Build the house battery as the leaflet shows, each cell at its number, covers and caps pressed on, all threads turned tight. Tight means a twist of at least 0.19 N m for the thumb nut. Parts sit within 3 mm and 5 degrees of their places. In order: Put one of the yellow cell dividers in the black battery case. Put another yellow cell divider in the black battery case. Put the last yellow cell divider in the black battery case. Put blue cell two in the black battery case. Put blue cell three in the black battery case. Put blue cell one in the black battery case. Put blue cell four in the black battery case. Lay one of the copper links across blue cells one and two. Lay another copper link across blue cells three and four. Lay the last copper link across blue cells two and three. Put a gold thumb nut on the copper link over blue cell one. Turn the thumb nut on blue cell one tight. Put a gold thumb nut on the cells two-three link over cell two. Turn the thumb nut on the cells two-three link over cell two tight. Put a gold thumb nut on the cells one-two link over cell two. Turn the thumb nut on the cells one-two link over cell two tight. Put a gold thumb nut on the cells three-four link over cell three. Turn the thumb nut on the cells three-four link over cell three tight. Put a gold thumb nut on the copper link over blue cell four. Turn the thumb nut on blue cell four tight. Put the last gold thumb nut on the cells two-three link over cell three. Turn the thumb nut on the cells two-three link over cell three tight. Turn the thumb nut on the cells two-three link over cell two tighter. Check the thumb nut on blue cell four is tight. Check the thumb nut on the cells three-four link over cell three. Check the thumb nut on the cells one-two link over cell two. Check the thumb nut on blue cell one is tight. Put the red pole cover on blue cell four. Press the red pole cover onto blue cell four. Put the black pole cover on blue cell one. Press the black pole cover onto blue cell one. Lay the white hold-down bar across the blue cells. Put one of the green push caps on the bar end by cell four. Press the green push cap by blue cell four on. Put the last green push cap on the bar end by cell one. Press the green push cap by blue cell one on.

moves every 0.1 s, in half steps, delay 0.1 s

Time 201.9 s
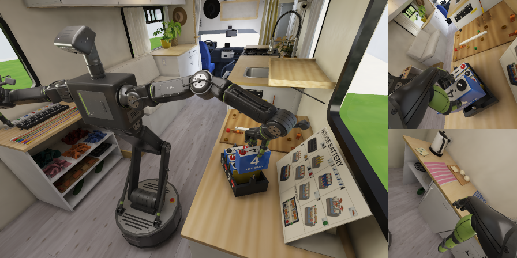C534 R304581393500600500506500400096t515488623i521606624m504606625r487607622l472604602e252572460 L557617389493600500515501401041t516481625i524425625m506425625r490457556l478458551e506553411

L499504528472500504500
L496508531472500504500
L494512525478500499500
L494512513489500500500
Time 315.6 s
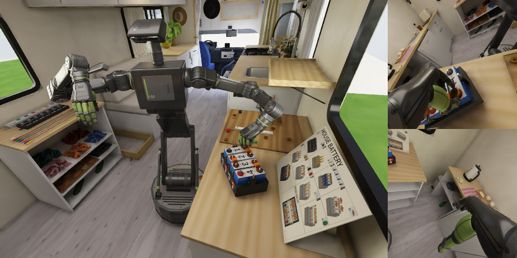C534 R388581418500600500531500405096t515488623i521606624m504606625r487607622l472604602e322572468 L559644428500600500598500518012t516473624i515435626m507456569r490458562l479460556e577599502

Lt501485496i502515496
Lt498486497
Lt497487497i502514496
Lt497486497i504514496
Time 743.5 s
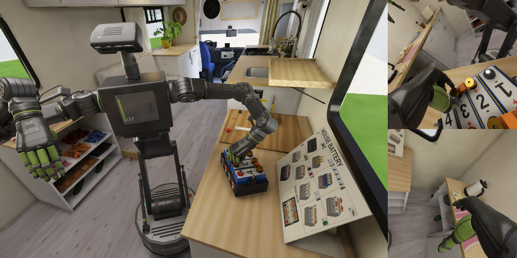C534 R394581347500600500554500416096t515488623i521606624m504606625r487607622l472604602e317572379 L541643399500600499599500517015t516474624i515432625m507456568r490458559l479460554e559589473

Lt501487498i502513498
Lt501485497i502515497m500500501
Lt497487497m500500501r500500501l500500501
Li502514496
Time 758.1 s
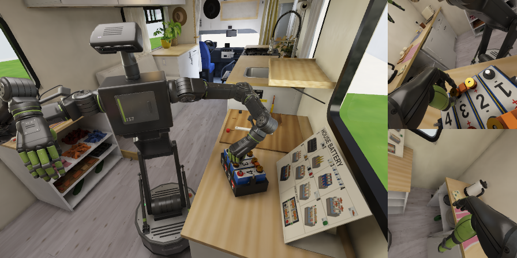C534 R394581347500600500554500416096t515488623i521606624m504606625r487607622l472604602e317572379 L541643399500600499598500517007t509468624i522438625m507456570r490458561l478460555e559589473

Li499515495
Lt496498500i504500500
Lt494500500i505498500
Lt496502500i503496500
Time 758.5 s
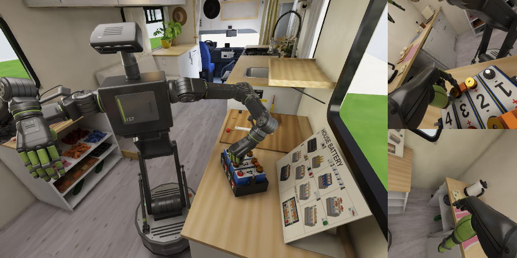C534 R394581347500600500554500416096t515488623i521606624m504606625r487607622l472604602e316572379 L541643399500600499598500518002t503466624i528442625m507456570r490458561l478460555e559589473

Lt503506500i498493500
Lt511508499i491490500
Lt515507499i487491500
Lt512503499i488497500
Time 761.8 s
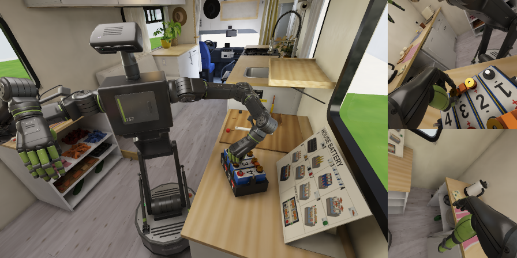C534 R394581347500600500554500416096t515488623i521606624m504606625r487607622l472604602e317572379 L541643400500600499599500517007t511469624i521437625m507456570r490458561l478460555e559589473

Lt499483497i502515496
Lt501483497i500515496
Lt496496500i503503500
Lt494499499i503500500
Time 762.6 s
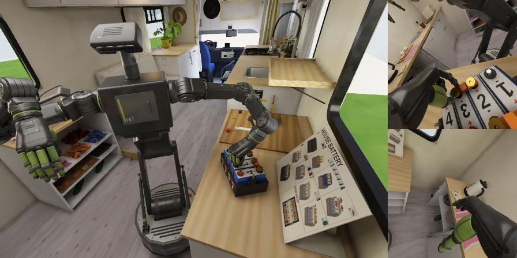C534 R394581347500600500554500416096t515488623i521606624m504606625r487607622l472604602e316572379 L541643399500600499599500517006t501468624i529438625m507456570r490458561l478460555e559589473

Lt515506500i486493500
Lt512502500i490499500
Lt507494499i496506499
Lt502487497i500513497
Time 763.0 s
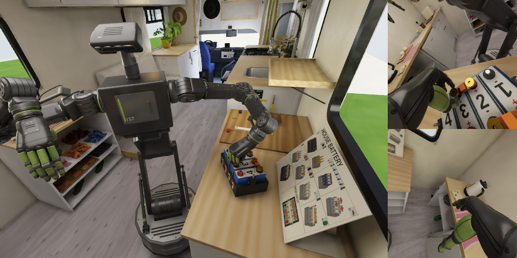C534 R394581347500600500554500416096t515488623i521606624m504606625r487607622l472604602e317572379 L541643399500600499599500517014t516473624i516433625m507456570r490458561l478460555e559589473

Lt501485496i502516496
Lt497487497
Li503514496
Lt496487497i503514496
Lt496486496i504515496
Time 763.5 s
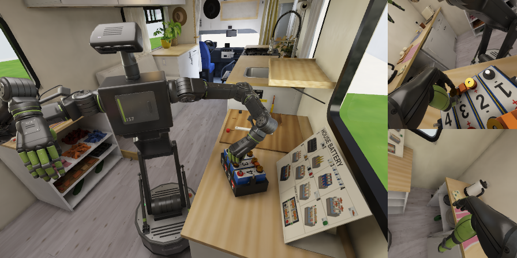C534 R394581347500600500554500416096t515488623i521606624m504606625r487607622l472604602e317572379 L541643400500600499599500517009t515469624i516436625m507456570r490458561l478460555e559589473

Lt496485496i504515495
Lt497484496i504516495
Lt498483497
Lt500483497i501516496
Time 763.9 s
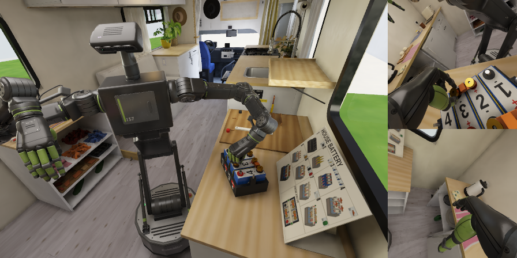C534 R394581347500600500554500416096t515488623i521606624m504606625r487607622l472604602e317572379 L541643400500600499599500517006t509468624i523438625m507456570r490458561l478460555e559589473

Lt501483497
Lt495498499i504502500
Lt493500499i504499499
Lt495502499i503497499
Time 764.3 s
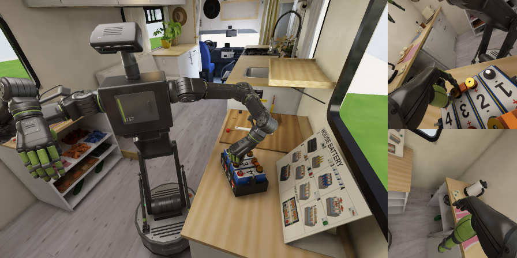C534 R394581347500600500554500416096t515488623i521606624m504606625r487607622l472604602e316572379 L541643399500600499598500518002t503466624i529441625m507456570r490458561l478460555e559589473

Lt501505500i498494500
Lt509508500i492491501
Lt515507500i487492501
Lt514504500i488497500
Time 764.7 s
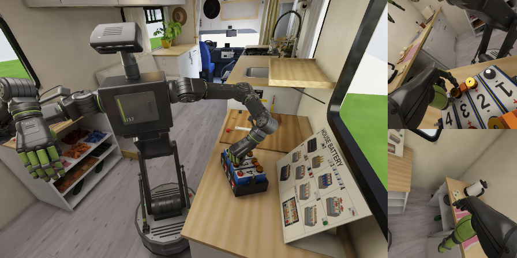C534 R394581347500600500554500416096t515488623i521606624m504606625r487607622l472604602e316572379 L541643399500600499598500517009t503470624i527436625m507456570r490458561l478460555e559589473

Lt508497499i493503499
Lt503490498i499511498
Lt501485497i502515497
Lt498487497i502515496
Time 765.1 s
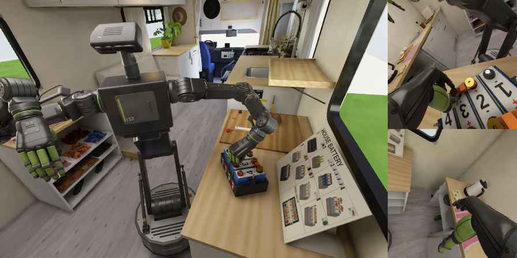C534 R394581347500600500554500416096t515488623i521606624m504606625r487607622l472604602e317572379 L541643399500600499599500517009t516470623i515435625m507456570r490458561l478460555e559589473

Lt497488497i502514496
Lt497487497i503514496
Lt497486497i505514496
Lt497485497i505515496
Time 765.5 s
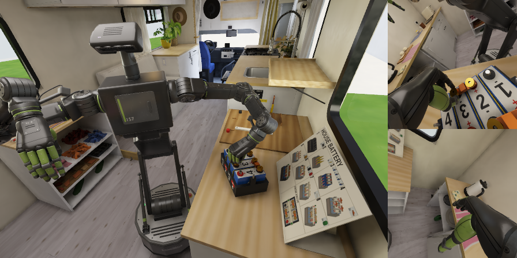C534 R394581347500600500554500416096t515488623i521606624m504606625r487607622l472604602e317572379 L541643399500600499599500517008t514469624i516436625m507456570r490458561l478460555e559589473

L498500501t498484496i504515495
Lt499484496i502516495
Lt501483497
Lt502484497i499515496
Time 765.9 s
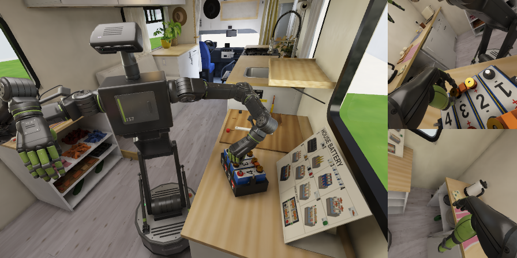C534 R394581347500600500554500416096t515488623i521606624m504606625r487607622l472604602e317572379 L541643399500600499598500517004t506467624i525440625m507456570r490458561l478460555e559589473

Lt497497500i503502500
Lt496500500i505499500
Lt495501500i505498500
Lt499504500i501495500
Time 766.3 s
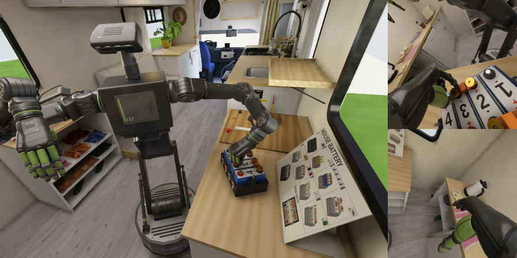C534 R394581347500600500554500416096t515488623i521606624m504606625r487607622l472604602e316572379 L541643399500600499598500517002t501466624i529442625m507456570r490458561l478460555e559589473

Lt506507500i495492501
Lt514508500i489490501
Lt515506499i486493500
Lt511500499i491500499
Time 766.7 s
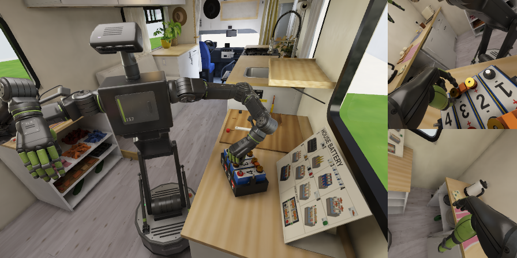C534 R394581347500600500554500416096t515488623i521606624m504606625r487607622l472604602e316572379 L541644400500600499599500517013t509473624i522433626m507456570r490458561l478460555e559589473

Lt505492498i497508498
Lt501486497i501514497
Lt501485497i502515497
Lt497487497
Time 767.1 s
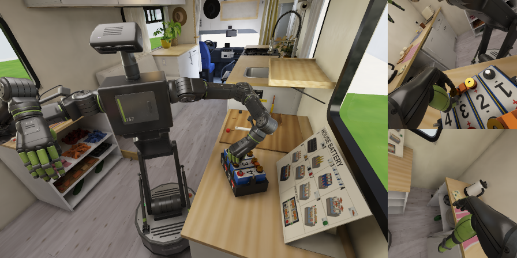C534 R394581347500600500554500416096t515488623i521606624m504606625r487607622l472604602e317572379 L541644399500600499599500517009t517469623i515436625m507456570r490458561l478460555e559589473

Li503514496
Lt497487497i504514496
Lt496485496i504514495
Li504515495
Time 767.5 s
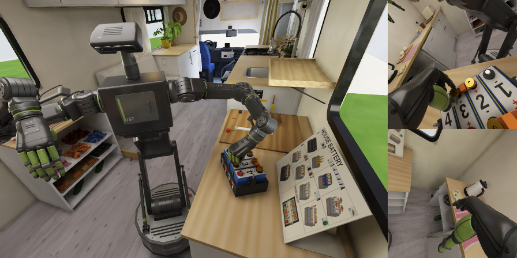C534 R394581347500600500554500416096t515488623i521606624m504606625r487607622l472604602e317572379 L541643399500600499599500517008t513469624i519437625m507456570r490458561l478460555e559589473

Lt497483497i503515496
Lt499483497i502515496
Lt501482497
Li499514496
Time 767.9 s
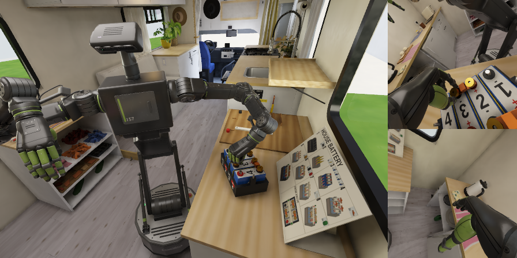C534 R394581347500600500554500416096t515488623i521606624m504606625r487607622l472604602e317572379 L541643400500600499598500517004t505467624i525440625m507456570r490458561l478460555e559589473

Lt496498500i504500500
Lt494500500i505498500
Lt496502499i503496499
Lt503506499i498493500
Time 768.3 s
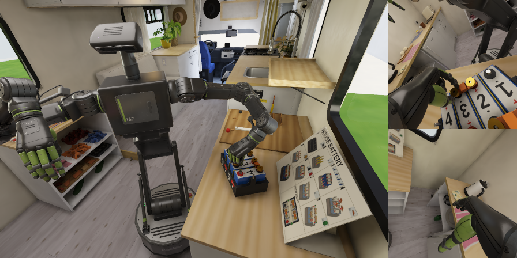C534 R394581347500600500554500416096t515488623i521606624m504606625r487607622l472604602e316572379 L541644399500600499598500517002t499466624i529442625m507456570r490458561l478460555e559589473

Lt511508500i491490501
Lt515507500i487491501
Lt513503500i489497500
Lt507496499i494505499
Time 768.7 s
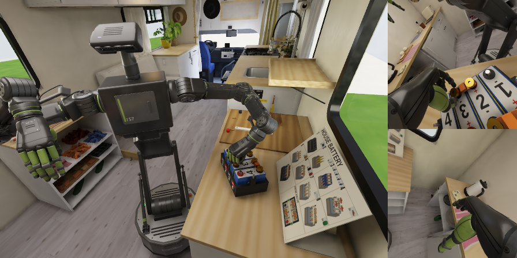C534 R394581347500600500554500416096t515488623i521606624m504606625r487607622l472604602e317572379 L541644400500600499599500517015t514474624i517432625m507456570r490458561l478460555e559589473

Lt503488498i500512498
Lt501484497i502515497
Lt497486497i502514497
Li502514496
Lt497486496i503514496
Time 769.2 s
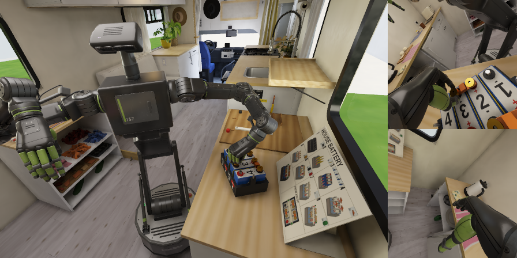C534 R394581347500600500554500416096t515488623i521606624m504606625r487607622l472604602e317572379 L541643400500600499599500517009t515470624i516436626m507456570r490458561l478460555e559589473

Lt497485496i504514495
Li505515495
Lt497483496i504515495
Li502515496
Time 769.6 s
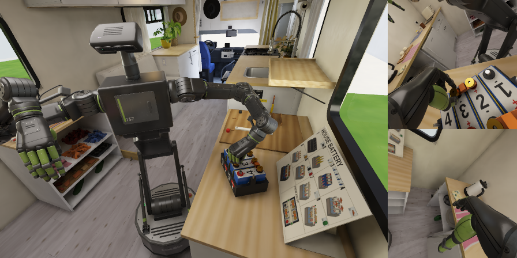C534 R394581347500600500554500416096t515488623i521606624m504606625r487607622l472604602e317572379 L541644400500600499599500517007t510469624i522438625m507456570r490458561l478460555e559589473

Lt500482497i501515496
hold
Lt496497500i503501500
Lt494500499i504498500
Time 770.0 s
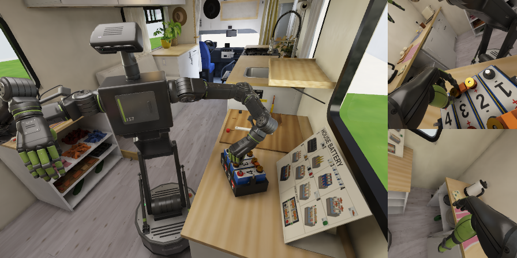C534 R394581347500600500554500416096t515488623i521606624m504606625r487607622l472604602e317572379 L541643399500600499598500517002t505466625i527442625m507456570r490458561l478460555e559589473

Lt494500499i504497500
Lt500503499i500494500
Lt508507500i494491500
Lt514508500i488490500
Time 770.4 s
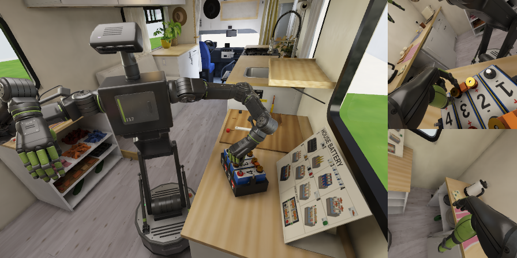C534 R394581347500600500554500416096t515488623i521606624m504606625r487607622l472604602e316572379 L541644399500600499598500517005t501467624i528440625m507456570r490458561l478460555e559589473

L499498503t514506500i487494500
Lt509499500i492502500
Lt504491498i498510499
Lt501485497i501515497
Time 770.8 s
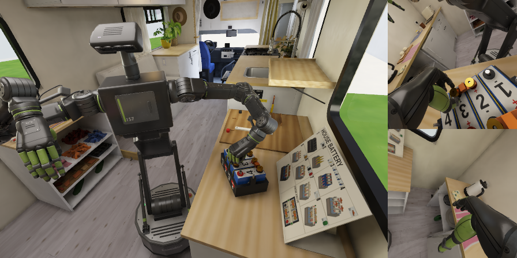C534 R394581347500600500554500416096t515488623i521606624m504606625r487607622l472604602e317572379 L541644399500600499599500517013t516473624i515433625m507456570r490458561l478460555e559589473

Lt498486497i502515497
Li502514496
Lt497487497i503514496
Lt497486496i504514495
Lt497485496i505515495
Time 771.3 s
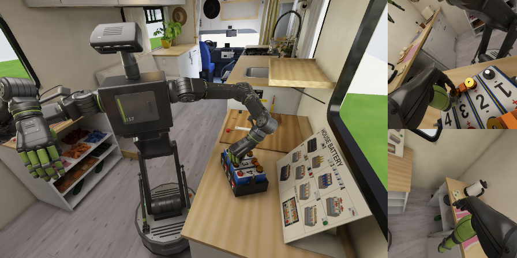C534 R394581347500600500554500416096t515488623i521606624m504606625r487607622l472604602e317572379 L541644400500600499599500517009t515470624i516436625m507456570r490458561l478460555e559589473

Lt497484496
Lt498483497i503515496
Lt499483497i501515496
Lt501483497i500515496
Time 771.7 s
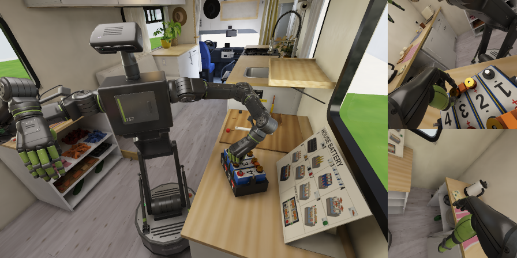C534 R394581347500600500554500416096t515488623i521606624m504606625r487607622l472604602e317572379 L541644400500600499598500517005t508467624i524439625m507456570r490458561l478460555e559589473

Lt496497500i503502500
Lt495499500i504500500
Lt493500499i504498499
Lt498502499i502496500
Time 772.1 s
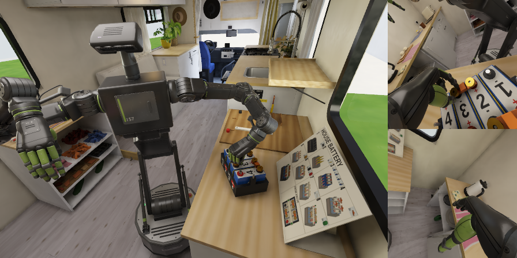C534 R394581347500600500554500416096t515488623i521606624m504606625r487607622l472604602e317572379 L541643399500600499598500518003t503466625i528441626m507456570r490458561l478460555e559589473

Lt505506499i496493500
Lt512508500i489491501
Lt515507500i486493500
Lt512502500i490499500
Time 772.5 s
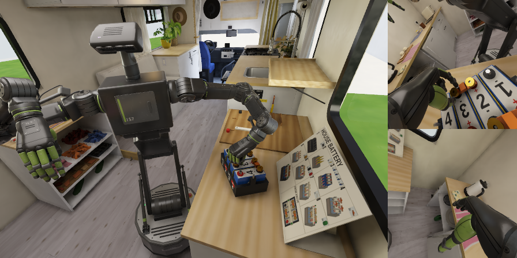C534 R394581347500600500554500416096t515488623i521606624m504606625r487607622l472604602e317572379 L541644399500600499599500517013t508472624i522433625m507456570r490458561l478460555e559589473

Lt506494499i496506499
Lt502487497i501513497
Lt501485496i502516496
Lt497487497
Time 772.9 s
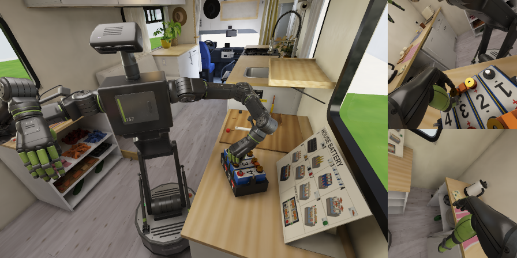C534 R394581347500600500554500416096t515488623i521606624m504606625r487607622l472604602e317572379 L541644399500600499599500517009t517469623i516436625m507456570r490458561l478460555e559589473

Li502514496
Lt496487497i503514496
Lt496486496i504515495
Lt496485496i505515495
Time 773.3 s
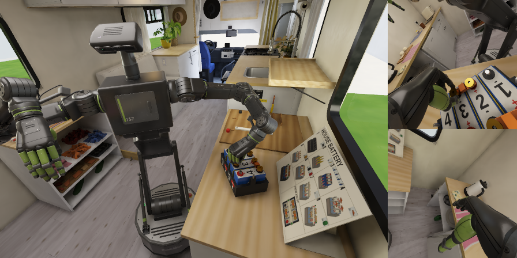C534 R394581347500600500554500416096t515488623i521606624m504606625r487607622l472604602e317572379 L541644400500600499599500517008t514469624i518436625m507456570r490458561l478460555e559589473

Lt496484497i504516496
Lt498483497i503516496
Lt500483497i501516496
hold
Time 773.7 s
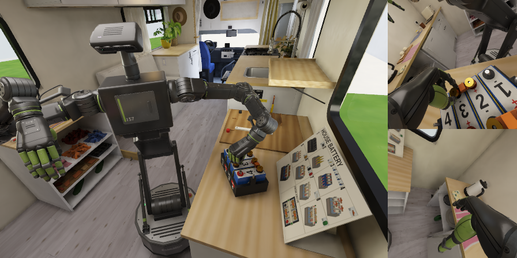C534 R394581347500600500554500416096t515488623i521606624m504606625r487607622l472604602e317572379 L541643400500600499598500517003t506466624i526441626m507456570r490458561l478460555e559589473

Lt495498499i503501499
Lt493500499i504498499
Lt494501499
Lt501505500i499494500
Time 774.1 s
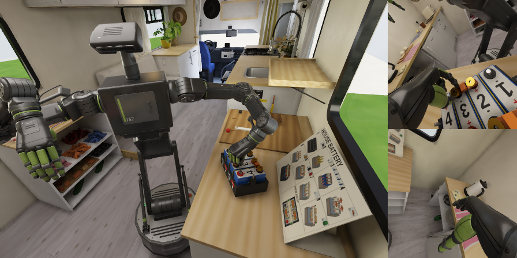C534 R394581347500600500554500416096t515488623i521606624m504606625r487607622l472604602e316572379 L541644399500600499598500518003t501466624i530441625m507456570r490458561l478460555e559589473

Lt509508500i492492501
Lt515507500i487491501
Lt513503499i487496500
Lt508497499i493503499
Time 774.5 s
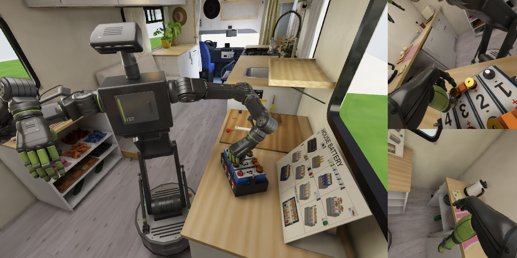C534 R394581347500600500554500416096t515488623i521606624m504606625r487607622l472604602e316572379 L541644400500600499599500517015t514473624i518432625m507456570r490458561l478460555e559589473

Lt503490498i498511498
Lt501485497i501515497
Lt498487497i503515496
Lt497488497
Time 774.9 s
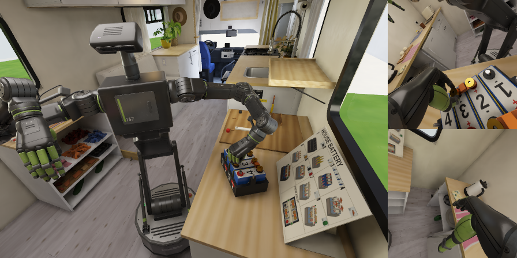C534 R394581347500600500554500416096t515488623i521606624m504606625r487607622l472604602e317572379 L541644399500600499599500517009t517469623i515435625m507456570r490458561l478460555e559589473

Lt497487497
Lt496486497i503515496
Li504515496
Lt496485497i504516496
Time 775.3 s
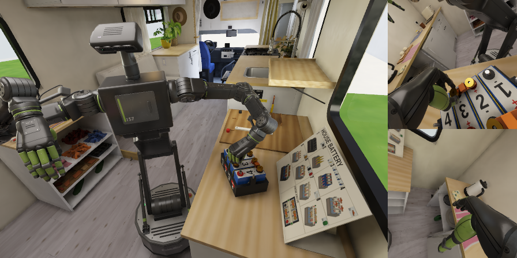C534 R394581347500600500554500416096t515488623i521606624m504606625r487607622l472604602e317572379 L541643400500600499599500517008t512469624i519436626m507456570r490458561l478460555e559589473

Lt498484496i503516495
Lt499483497i501516496
Lt502483497
Lt497497500i503502500
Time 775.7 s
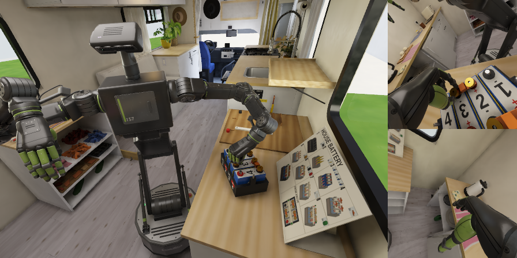C534 R394581347500600500554500416096t515488623i521606624m504606625r487607622l472604602e317572379 L541644400500600499598500517003t504466624i526441626m507456570r490458561l478460555e559589473

Lt496500500i505499500
Lt495501499i505498499
Lt499504500i501496500
Lt506507500i495492500
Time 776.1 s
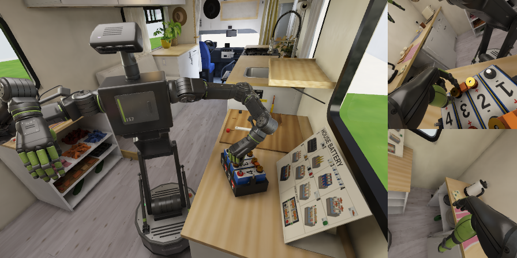C534 R394581347500600500554500416096t515488623i521606624m504606625r487607622l472604602e316572379 L541644399500600499598500517003t500466624i530441625m507456570r490458561l478460555e559589473

Lt513508500i488491500
Lt515506500i486494500
Lt511501499i491500499
Lt505493499i497508499
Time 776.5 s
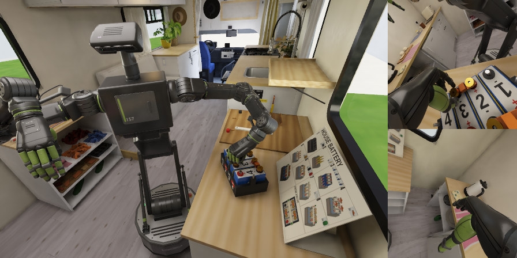C534 R394581347500600500554500416096t515488623i521606624m504606625r487607622l472604602e317572379 L541644400500600499599500517015t515474624i516432625m507456570r490458561l478460555e559589473

Lt502486497i501514497
Lt501485497i502515497
Lt497488497
Li503514496
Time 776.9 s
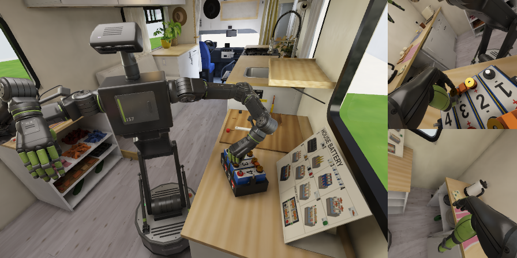C534 R394581347500600500554500416096t515488623i521606624m504606625r487607622l472604602e317572379 L541644399500600499599500517008t516469624i515436625m507456570r490458561l478460555e559589473

Lt496487497i504514496
Lt496486496i504515495
Lt497485496i504515495
Lt498484497i503515496
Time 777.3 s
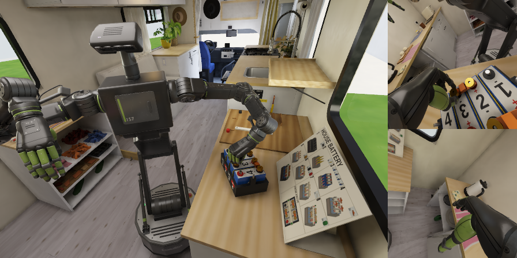C534 R394581347500600500554500416096t515488623i521606624m504606625r487607622l472604602e317572379 L541644400500600499599500517007t510469624i520437625m507456570r490458561l478460555e559589473

Lt499483497i502515496
Lt501483497i501515496
Li499515496
Lt496499500i504501500
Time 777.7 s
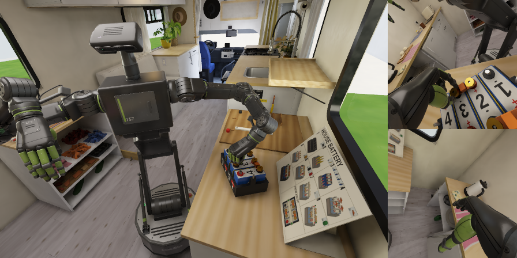C534 R394581347500600500554500416096t515488623i521606624m504606625r487607622l472604602e317572379 L542643399500600499598500517002t504465624i527441625m507456570r490458561l478460555e559589473

Lt495501500i505498500
Lt496503500i503496500
Lt503506500i498493500
Lt511508500i491490500
